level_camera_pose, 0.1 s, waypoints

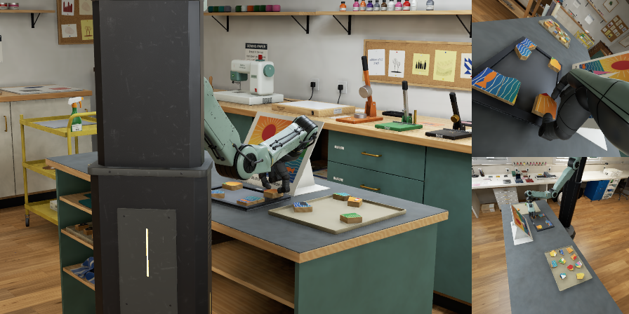R 132 569 2255, 2 100 3, -59 -1 81, 24, tips 22 26 130, 23 84 131, 8 54 76, -13 52 68. Base. Camera 599, 0 20 98, 100 0 0
R533642814502600503441499581024t500500500i500500500m500500500r500500500 B500500500

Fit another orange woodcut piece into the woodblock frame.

R534643814502600503441499581009t500507498i501491497r500499501
